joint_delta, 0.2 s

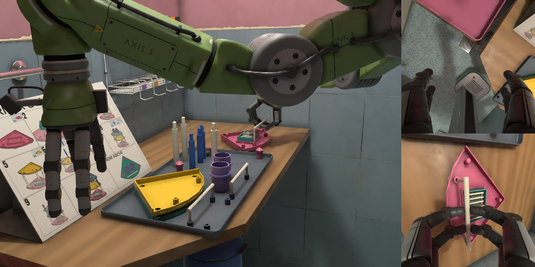R joints 30 -11 58 50 46 -97 -14, 543 -389 65, 38 10 -92, 90 20 39, 5, tips 18 -11 130, 18 10 131, -18 10 131, -18 -11 131. L joints 46 -36 93 58 114 155 -156, 330 451 197, 0 0 -100, 71 -70 0, 126, tips 18 74 147, 18 -74 147, -18 -74 147, -18 74 147. Torso joints 760. Base. Camera -141 731 409, 63 -73 -27, -77 -64 -4

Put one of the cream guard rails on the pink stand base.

R500497501502500500500497t500501500i500498499m500497499r500502499 B500500500
